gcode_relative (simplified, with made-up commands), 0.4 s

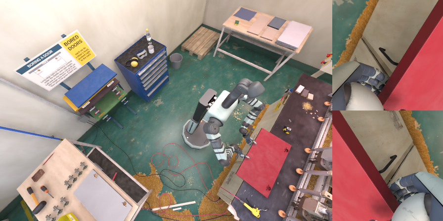R 549 -88 10, 98 18 8, 8 2 -100, 38, tips 12 14 104, 18 64 105, 3 65 105, -10 65 102. L 539 87 12, 99 -16 7, -7 -2 100, 38, tips 12 -14 104, 18 -65 105, 4 -65 105, -10 -65 102. Base. Camera 19 -597 1390, -32 26 -91, 76 65 -8

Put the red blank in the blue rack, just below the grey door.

T1 G91 G1 X35.1 Y-0.1 Z-0.6 A-0.1 B-1.5 C-0.1 S37.7
T2 G91 G1 X35.2 Y1.6 Z-1.2 A0.2 B-1.2 C0.0 S38.4
